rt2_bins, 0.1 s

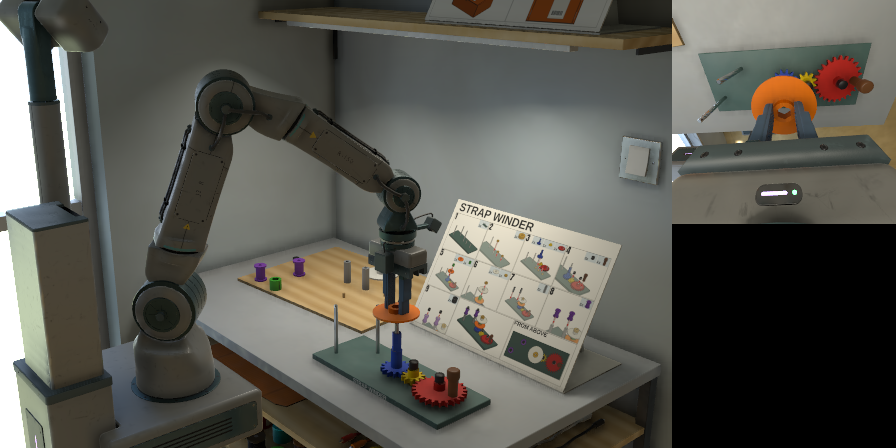R 424 -210 160, 0 0 -100, 4 -100 0, 27. Base. Camera -577 -1307 793, 59 75 -30, 79 -62 -1

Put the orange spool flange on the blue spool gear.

0 128 127 127 128 128 126 204 128 128 128
